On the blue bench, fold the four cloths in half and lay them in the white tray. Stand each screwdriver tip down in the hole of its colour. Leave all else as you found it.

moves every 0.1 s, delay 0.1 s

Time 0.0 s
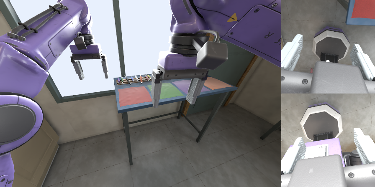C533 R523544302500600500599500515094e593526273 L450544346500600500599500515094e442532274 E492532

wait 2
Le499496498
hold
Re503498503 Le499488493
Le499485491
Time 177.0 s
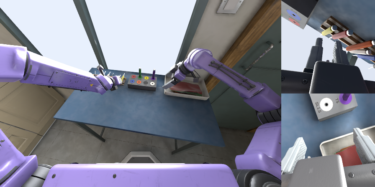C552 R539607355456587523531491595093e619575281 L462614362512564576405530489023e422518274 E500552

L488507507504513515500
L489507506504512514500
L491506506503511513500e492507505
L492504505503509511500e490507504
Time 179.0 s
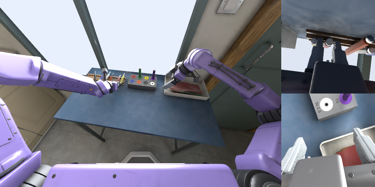C552 R539607355456587523531491595093e619575281 L456625368512562578401500515020e416526282 E500552

L500506501
hold
hold
hold
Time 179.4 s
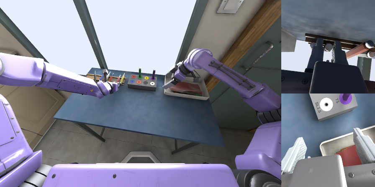C552 R539607355456587523531491595093e619575281 L456627368512562578401500515020e416528284 E500552

L499500500500500499480
hold
hold
hold
hold
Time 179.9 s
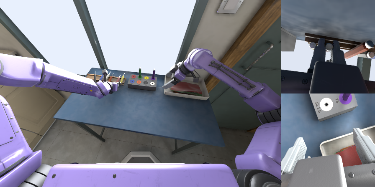C552 R539607355456587523531491595093e619575281 L456627368512561578401500515014e415528284 E500552

hold
L500495499499499499500
L501489499499498498500
L501482500499497496500
L500478500499495494500
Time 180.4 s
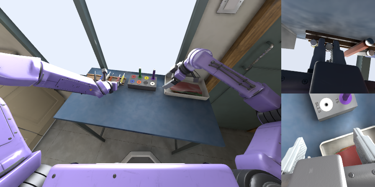C552 R539607355456587523531491595093e619575281 L456625368512562578401502514014e416527283 E500552

L500478500498493491500
L500480500497490489500
L501483499496488487500
L502483500496487486500
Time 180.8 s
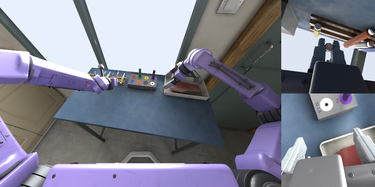C552 R539607355456587523531491595093e619575281 L456617368512562577401513504014e416523278 E500552

L503484499496487485500
L503485500496487485500
L503486499496486485500
L504487499496486485500
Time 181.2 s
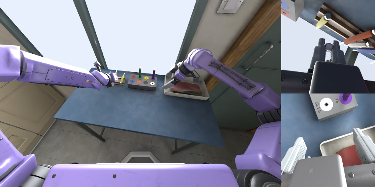C552 R539607355456587523531491595093e619575281 L457612368511564576406531487014e417520275 E500552

L505488499496486485500
L506489500496487485500
L506489500496487485500
L506489500496487485500
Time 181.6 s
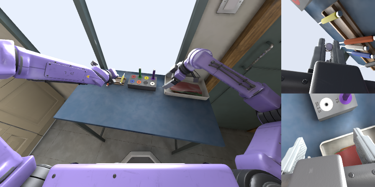C552 R539607355456587523531491595093e619575281 L458608367510566575417547470014e420517272 E500552

L506489499496486485500
L507490499496486485500
L507491499496486485500
L507492499496487485500
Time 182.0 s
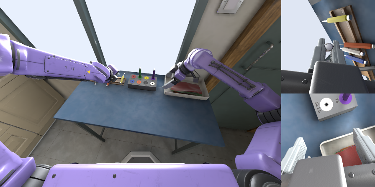C552 R539607355456587523531491595093e619575281 L461604367510567573433559455014e423515270 E500552

L506492499496487485500
L506491500496487485500
L506491500496486485500
L507492500496486486500
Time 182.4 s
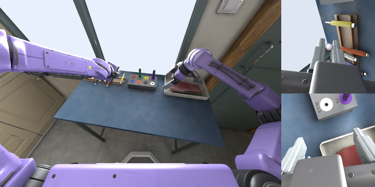C552 R539607355456587523531491595093e619575281 L463601367511569572454567442014e425513268 E500552

L507493500497486486500
L506493500497485486500e501499499
L506492500497485486500e500499499
L507492500496485486500
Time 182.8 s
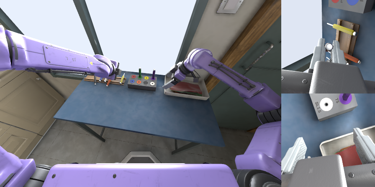C552 R539607355456587523531491595093e619575281 L465599367510570571478571433014e427512267 E500552

L507492501496485486500
L508492501496485486500
L507492502496485487500
L507492502496485487500
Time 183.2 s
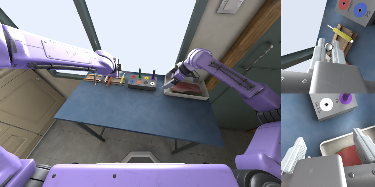C552 R539607355456587523531491595093e619575281 L468596367509571569503570428014e427512267 E500552

L508493502496485487500
L509493503497485486500
L509494503497485486500
L508494503497485486500
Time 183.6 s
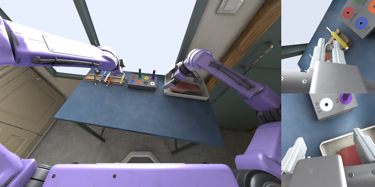C552 R539607355456587523531491595093e619575281 L471593368509573568528564428014e429512268 E500552

L508494503496485486500
L508494503496485486500
L509495504496485486500
L509496504497485487500
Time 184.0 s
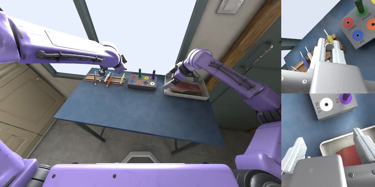C552 R539607355456587523531491595093e619575281 L474591370509574566551554433014e431512268 E500552

L510496505497485487500
L510496505497485486500
L510497505496485486500
L509498506496485486500
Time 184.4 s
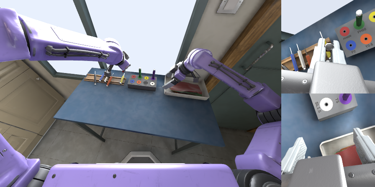C552 R539607355456587523531491595093e619575281 L477590371509575565571541443014e435512269 E500552

L509499507496485487500
L510500509497485487500e508505508
L512501512497485487500
L513501515497484487500
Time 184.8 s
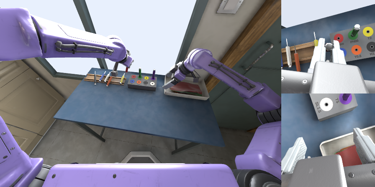C552 R539607355456587523531491595093e619575281 L481590374509577563586526456014e438513272 E500552

L513502517496484487500
L513502517496484487500
L511503514497485488500
L508504510497485488500
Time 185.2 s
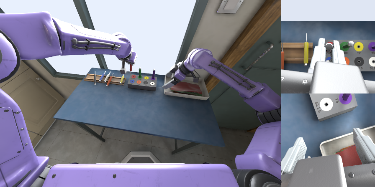C552 R539607355456587523531491595093e619575281 L485590380509578561596509473014e442517277 E500552

L504506505498490492500
L501508502499495496500
L500508500
L499507500
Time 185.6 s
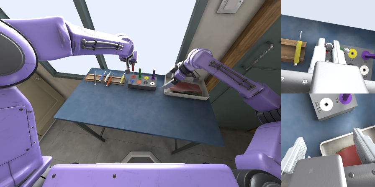C552 R539607355456587523531491595093e619575281 L487593382509579561599500484014e446519279 E500552

hold
L500502500
hold
hold
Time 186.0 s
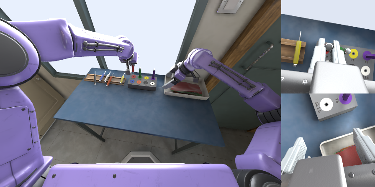C552 R539607355456587523531491595093e619575281 L487594382510579561599500484014e446519279 E500552

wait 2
L500501499
L500503499
L501504500
L501505500
L501505500
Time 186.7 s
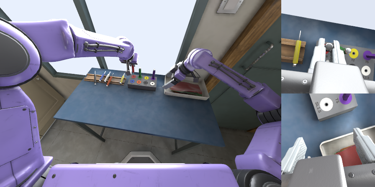C552 R539607355456587523531491595093e619575281 L487595382509579561599500484014e447519279 E500552

L500505500
L500505500
L499505499
L500505499
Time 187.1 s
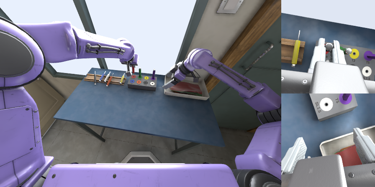C552 R539607355456587523531491595093e619575281 L487597382509579561599500484014e447520280 E500552

L500506500
L500508500
L500510500
L500511499
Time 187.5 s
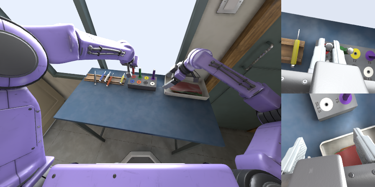C552 R539607355456587523531491595093e619575281 L487599382510579561599500484014e448520280 E500552

L500511500
L500510500
L500509500
L500507500
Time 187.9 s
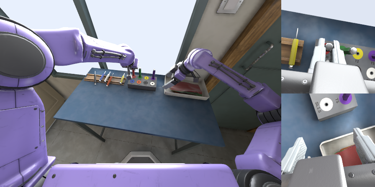C552 R539607355456587523531491595093e619575281 L487603382509579561599500484014e450521281 E500552

hold
hold
hold
L500500500500500500512
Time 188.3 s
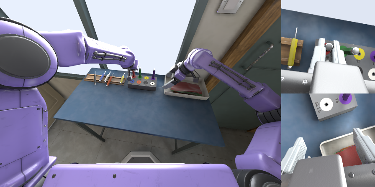C552 R539607355456587523531491595093e619575281 L487605382510579561599500484014e450522282 E500552

hold
hold
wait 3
L499498497
L499497495
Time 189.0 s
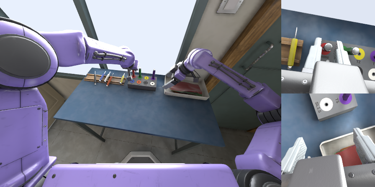C552 R539607355456587523531491595093e619575281 L487605382510579561599500484026e450522282 E500552

L498493490
L498490486
L496482479
L496479473
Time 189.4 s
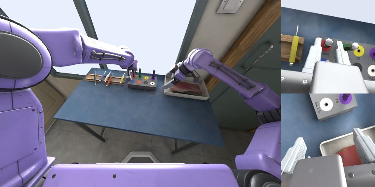C552 R539607355456587523531491595093e619575281 L487603379509579561599500484026e450519279 E500552

L495480473500502502500
L495485476501506505500
L494493483502510508500
L494498489503513511500e490494492
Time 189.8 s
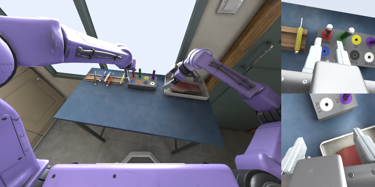C552 R539607355456587523531491595093e619575282 L485596370509578561598503482026e448513270 E500552

L494501493503515512500e490497496
L494502494503516513500e491498497
L493503495503516513500
L492503496504516513500
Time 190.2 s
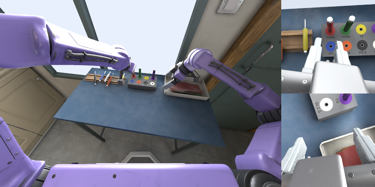C552 R539607355456587523531491595093e619575281 L483596367509577563592517465026e445511268 E500552

L492504497504515513500
L492503498504515512500
L492504499503515512500
L493504500503516513500
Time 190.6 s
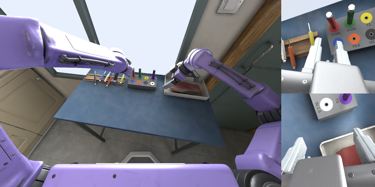C552 R539607355456587523531491595093e619575281 L480597366509576564580533450026e443511267 E500552

L493505501503516513500
L494504501504515513500
L494503501504515513500
L495503501504515514500
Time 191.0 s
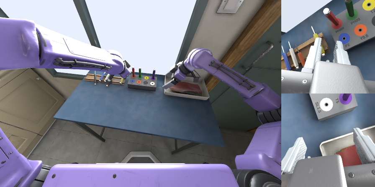C552 R539607355456587523531491595093e619575281 L478599366510575565563546437026e441511267 E500552

L495504502504515514500
L495504502503514514500
L495504502503514514500
L495504501504514514500
